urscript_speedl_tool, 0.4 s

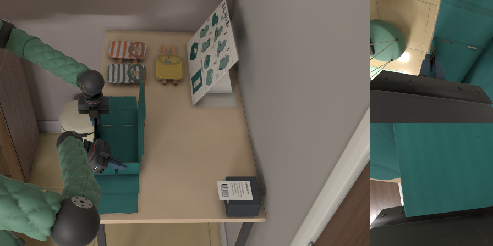R -118 1266 920, 81 58 5, -6 0 100, 2. L -235 1255 1111, 1 100 0, 100 -1 7, 9. Camera 2097, 6 74 67, 100 -8 0

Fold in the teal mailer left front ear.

speedl(in_tool([-0.001, -0.005, 0.002, 0.00, 0.00, 0.00]), a=5) # right
rq_move(255) # right
speedl(in_tool([-0.004, 0.005, 0.001, 0.00, 0.01, 0.02]), a=5) # left
rq_move(208) # left
